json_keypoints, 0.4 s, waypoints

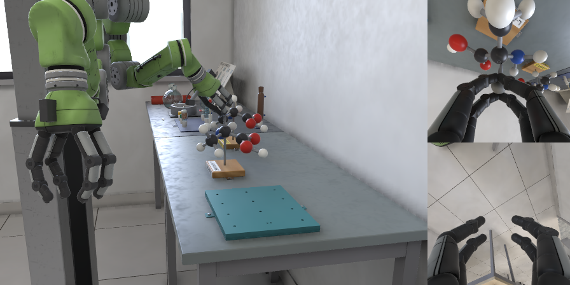R 204 -649 213, 7 -24 -97, 95 -27 14, 46, tips 18 -31 146, 18 31 147, -18 31 147, -18 -31 147. L 403 128 202, 50 47 -72, -70 72 -1, 0, tips 19 2 145, 18 -6 146, -18 -5 145, -18 5 146. Base. Camera 448 -1222 444, -6 97 -26, 100 6 0
{"right": {"points": [195.3, -620.1, 329.4, 172.3, -640.5, 208.8, 234.8, -658.0, 217.7], "thumb": [18.4, -30.8, 146.5], "index": [18.4, 30.7, 146.7], "middle": [-18.4, 31.0, 146.6], "ring": [-18.4, -31.2, 146.5]}, "left": {"points": [342.7, 71.4, 289.1, 396.0, 135.5, 202.2, 410.0, 121.2, 202.5], "thumb": [19.4, 2.4, 144.8], "index": [18.4, -6.4, 146.4], "middle": [-18.4, -4.5, 144.5], "ring": [-18.4, 4.6, 145.7]}, "base": [0.0, 0.0, 0.000]}

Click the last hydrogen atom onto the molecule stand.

{"right": {"points": [195.2, -619.7, 329.6, 172.2, -640.2, 209.0, 234.8, -657.7, 217.9], "thumb": [18.1, -31.5, 146.4], "index": [18.4, 31.1, 146.7], "middle": [-18.4, 30.8, 146.7], "ring": [-18.4, -31.0, 146.5]}, "left": {"points": [337.5, 74.0, 285.5, 395.1, 134.0, 198.4, 409.0, 119.8, 200.1], "thumb": [18.2, -28.8, 121.5], "index": [18.4, 39.6, 107.0], "middle": [-18.4, 36.7, 110.1], "ring": [-18.4, -39.3, 107.0]}}
